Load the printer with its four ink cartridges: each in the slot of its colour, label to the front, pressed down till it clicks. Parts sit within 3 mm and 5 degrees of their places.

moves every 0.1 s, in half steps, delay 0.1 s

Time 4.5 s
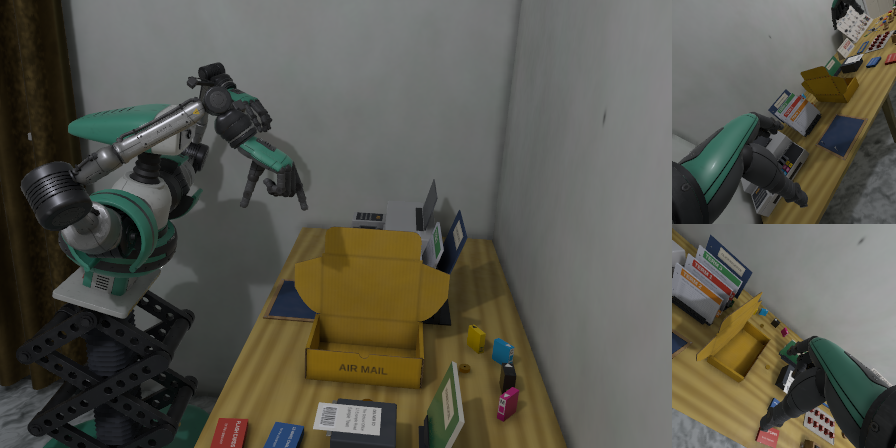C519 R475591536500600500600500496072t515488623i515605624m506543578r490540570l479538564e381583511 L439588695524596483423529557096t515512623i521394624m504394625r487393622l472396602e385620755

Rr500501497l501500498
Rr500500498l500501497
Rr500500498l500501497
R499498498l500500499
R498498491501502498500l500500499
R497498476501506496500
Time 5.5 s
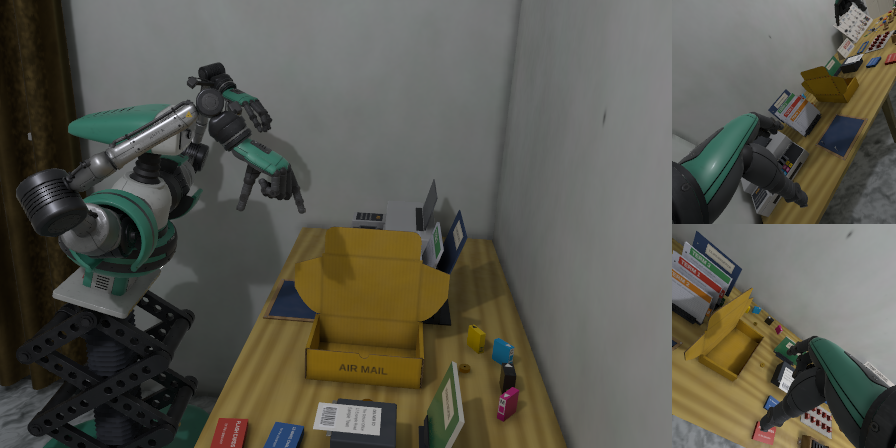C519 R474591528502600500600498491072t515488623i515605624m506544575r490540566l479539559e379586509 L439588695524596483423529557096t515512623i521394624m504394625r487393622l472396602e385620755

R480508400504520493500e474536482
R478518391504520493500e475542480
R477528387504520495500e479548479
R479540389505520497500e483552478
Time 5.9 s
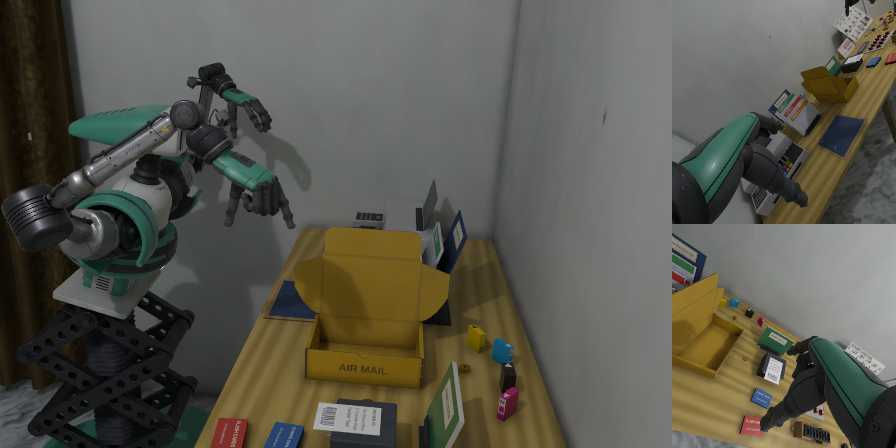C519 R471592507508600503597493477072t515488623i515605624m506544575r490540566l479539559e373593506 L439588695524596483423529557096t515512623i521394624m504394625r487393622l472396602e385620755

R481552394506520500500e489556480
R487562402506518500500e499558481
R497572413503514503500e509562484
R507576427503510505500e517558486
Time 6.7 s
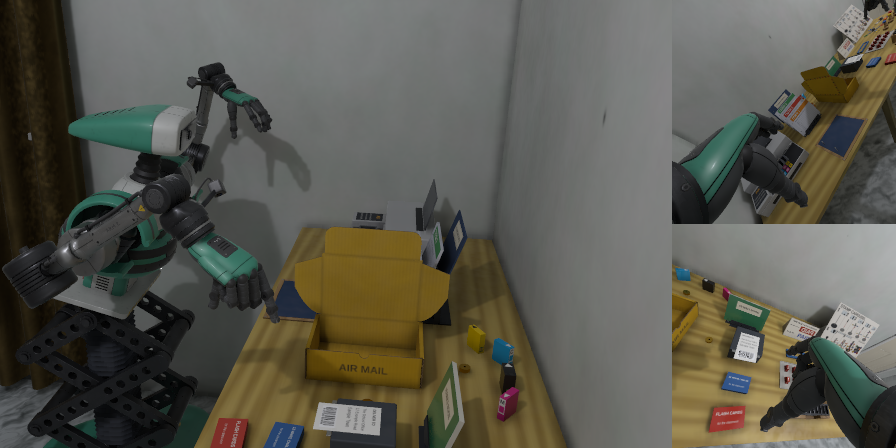C519 R470618472507599509591497458072t515488623i515605624m506544575r490540566l479539559e377617499 L439588695524596483423529557096t515512623i521394624m504394625r487393622l472396602e385620755

R547546495491496510500e550526500 Le499500498
R549532502487496509500e549516502
R550518507485494508500e549506504
R547510510483494508500e546500505
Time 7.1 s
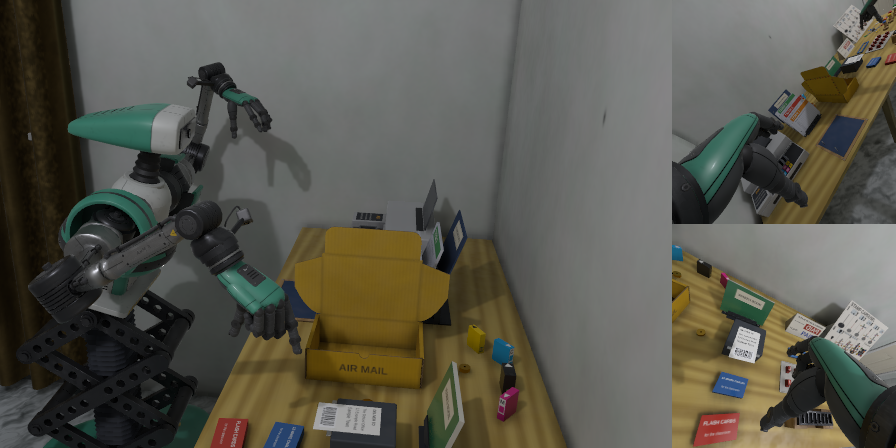C519 R480628470501600502592500460072t515488623i515605624m506544575r490540566l479539559e387623499 L439587695524595483424530557096t515512623i521394624m504394625r487393622l472396602e385620755

R543500511483496508500e542492506
R537494509483496508500e537490509
R531486509484496506500e529490509
R525484507484496504500e525488507 L498498499498500499500
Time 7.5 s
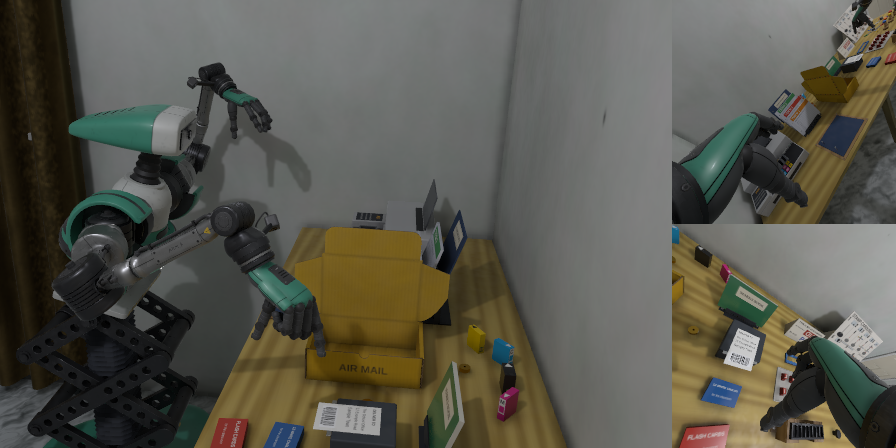C519 R489629472495599491593501464072t515488623i515605624m506544575r490540566l479539559e396622500 L440588695524596483423529557096t515512623i521394624m504394625r487393622l472396602e386620755

R519486506487498502500e519490506
R513488504491498502500e512488503
R508494502496500501500e510492503 L500500500
R502496501
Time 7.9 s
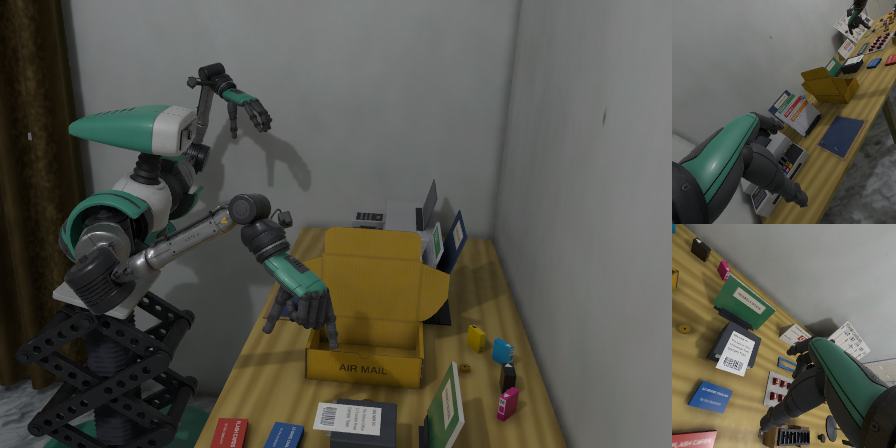C519 R493626473493598482594500465072t515488623i515605624m506544575r490540566l479539559e401619502 L440588695524595482423530557096t515512623i521394624m504394625r487393622l472396602e386620755

R500500500498500499500
hold
hold
hold
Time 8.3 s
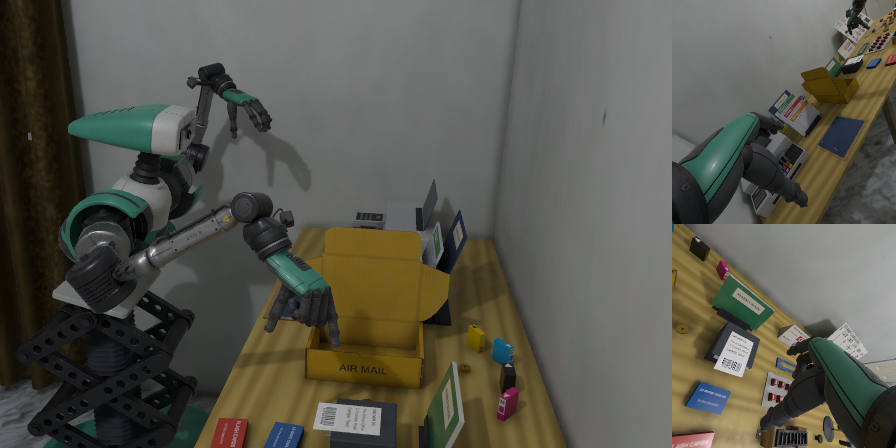C519 R493626473493598480594500465072t515488623i515605624m506544575r490540566l479539559e401619502 L439588695524595482423530557096t515512623i521394624m504394625r487393622l472396602e385620755

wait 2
B502499504
B508496516
B517492532
B525489546
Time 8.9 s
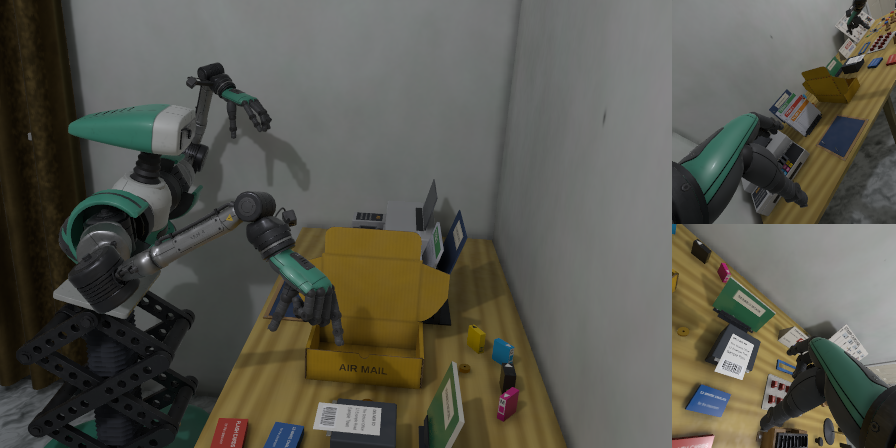C519 R496625474494598480594499467072t515488623i515605624m506544575r490540566l479539559e404619502 L439587696525595483423530556096t515512623i521394624m504394625r487393622l472396602e384620755

B531486558
B536484567
B539484573
B539484574
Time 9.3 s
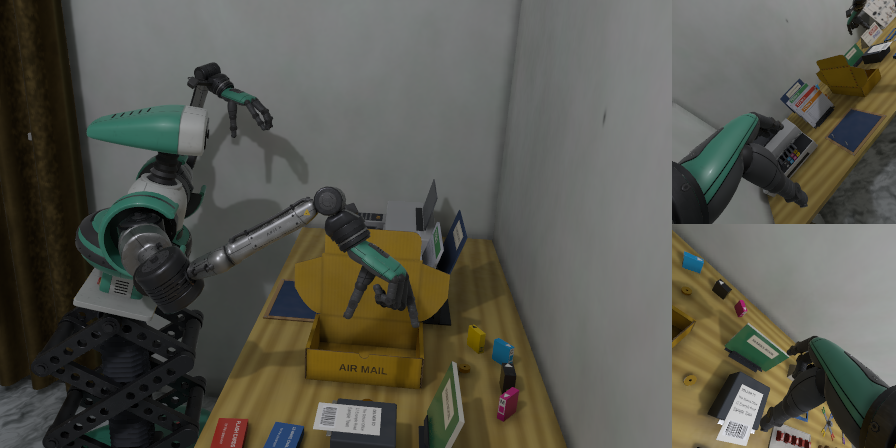C519 R532626493497598479598500483072t515488623i515605624m506544575r490540566l479539559e436619505 L440588702527595487415530542096t515512623i521394624m504394625r487393622l472396602e376620751

B537484571
B534485565
B529487555
B522490542
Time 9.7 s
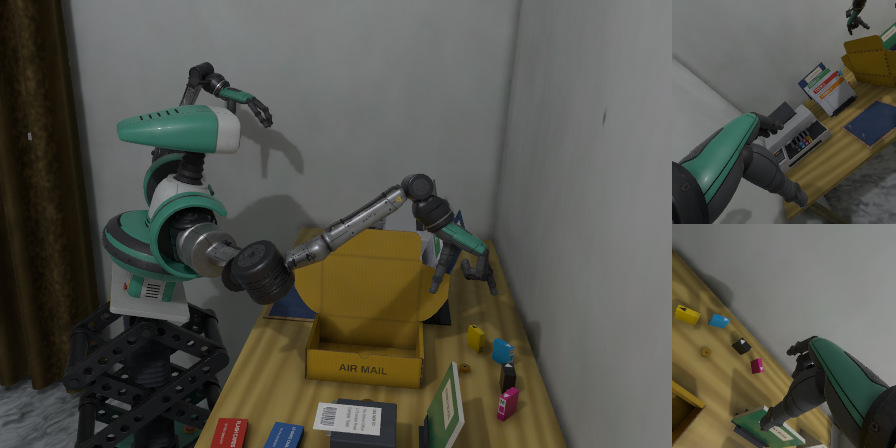C519 R573626525501598479600500503072t515488623i515605624m506544575r490540566l479539559e476619517 L439588710529595493408530524096t515512623i521394624m504394625r487393622l472396602e365620745

B514494527
B506497512
hold
hold
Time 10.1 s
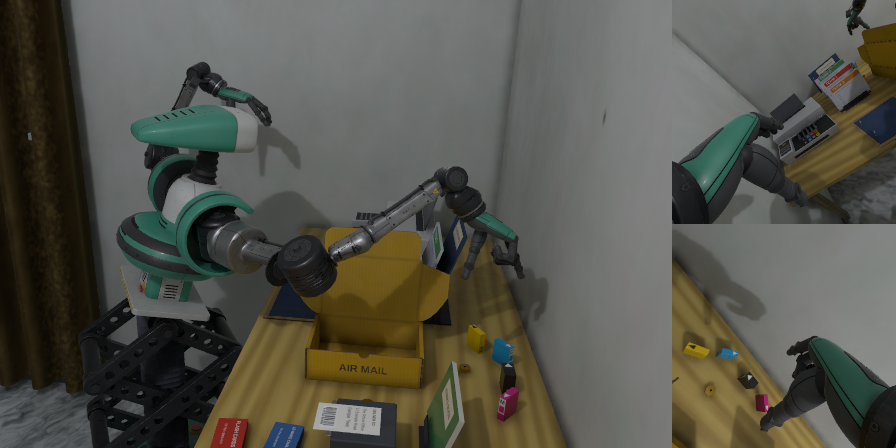C519 R588626541502598479599500512072t515488623i515605624m506544575r490540566l479539559e492619524 L438588714529595495406530516096t515512623i521394624m504394625r487393622l472396602e362620742

hold
hold
hold
hold
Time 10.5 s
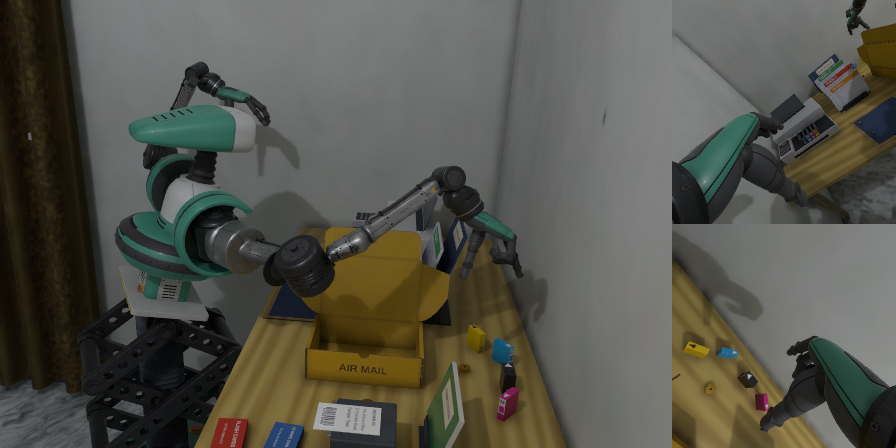C519 R587626540503598479599500512072t515488623i515605624m506544575r490540566l479539559e491619524 L437588713530595495406530516096t515512623i521394624m504394625r487393622l472396602e361620742

hold
hold
hold
hold
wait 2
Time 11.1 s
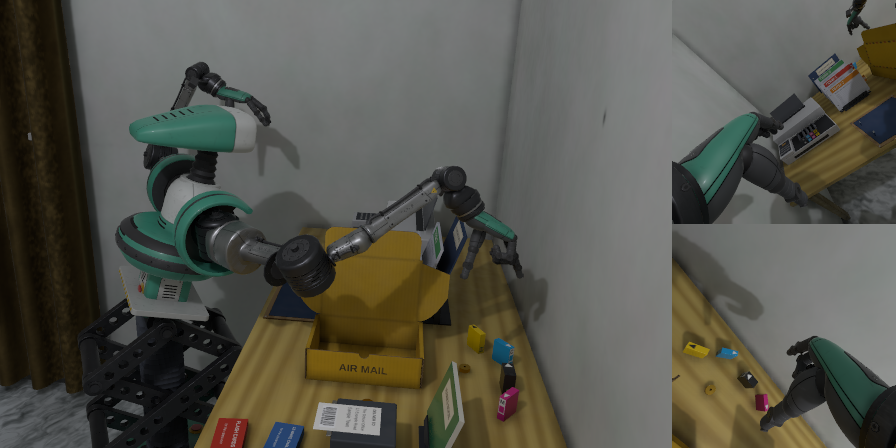C519 R587626540503598479599500512072t515488623i515605624m506544575r490540566l479539559e492619524 L437588713530595495406530516096t515512623i521394624m504394625r487393622l472396602e362620742

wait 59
R514526489500504500500t500502501i500492502
R528556477500510500500t500507502i500487502
R542586464500518500500t500512501i500484501
R547604460500524500500t500513501i500488500
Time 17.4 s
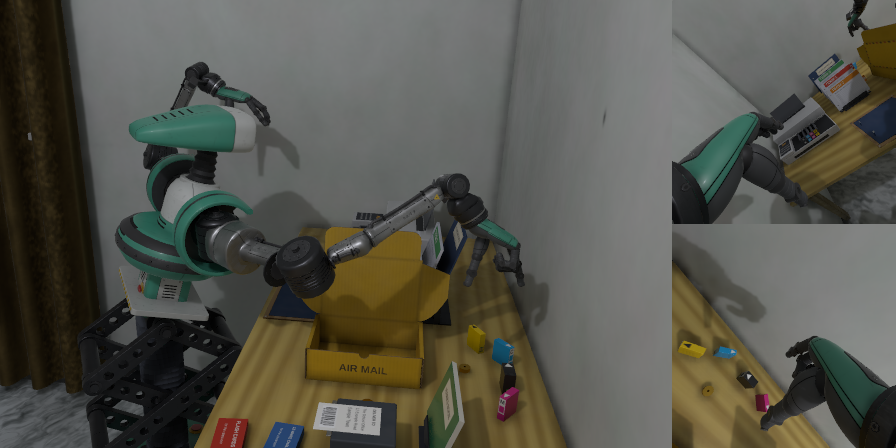C519 R590631538502598479600500509066t515490624i515598625m506544575r490540566l479539559e492620524 L437588714530595495406530516096t515512623i521394624m504394625r487393622l472396602e362620742

R542614464500524500500i500490500
R533610474500522500500t500504499i500488500
R519590485499516498500t500505499i500488500
R507566492499510498500t500509500i500490500
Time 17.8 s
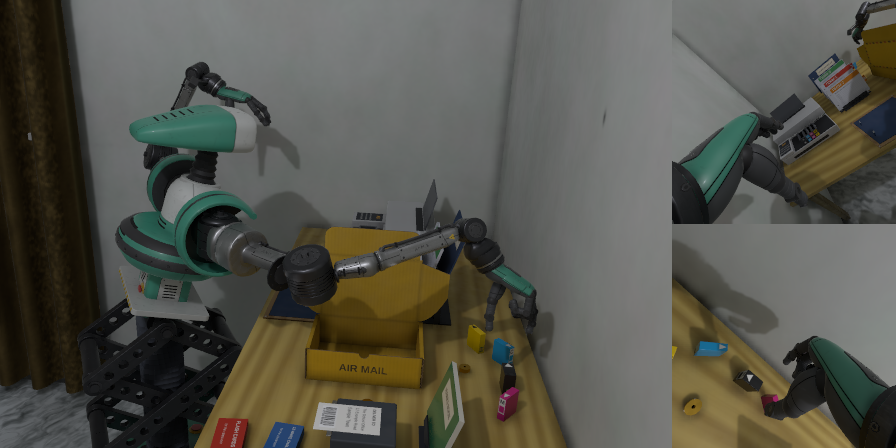C519 R598654531498598480600501492045t515503625i515582626m506544575r490540566l479539559e494625526 L437588713530595495406530516096t515512623i521394624m504394625r487393622l472396602e362620742

R501534496t500510500
R500512500500502500500t500509500
Rt500509500
Rt500503499i500494499
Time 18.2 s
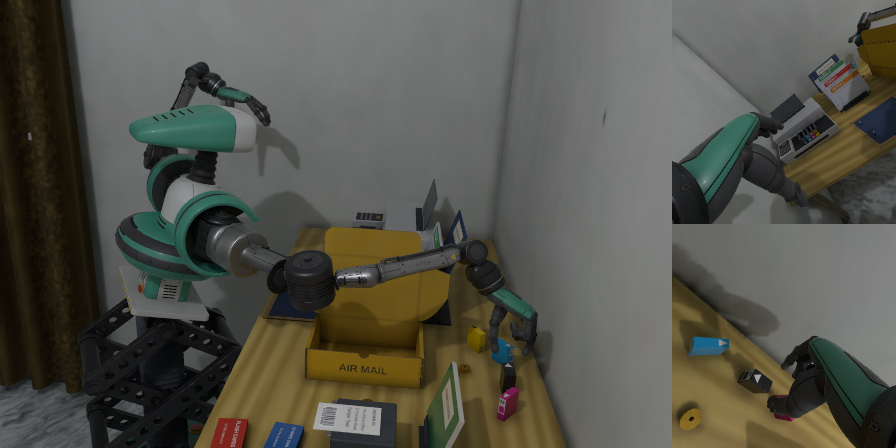C519 R599663530497598479599500487030t515514625i515572626m506544575r490540566l479539559e494627526 L437588713530595495406530516096t515512623i521394624m504394625r487393622l472396602e362620742

Rt502522495i503476493m500500497r500501498l500501498
Rt500503500i500501500m500499500r500501500l501500500
Rt499500501m500500501r500500501l500500501
Rt499493502
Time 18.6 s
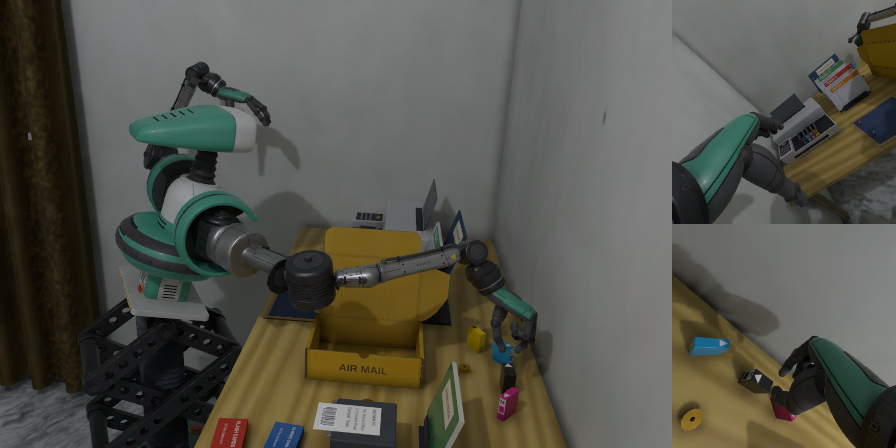C519 R599663530497598479599500487008t516529623i517558623m506544573r490541565l479539558e494627526 L437588713530595495406530516096t515512623i521394624m504394625r487393622l472396602e362620742

R498502499
R498518501
R499536502
R499548502
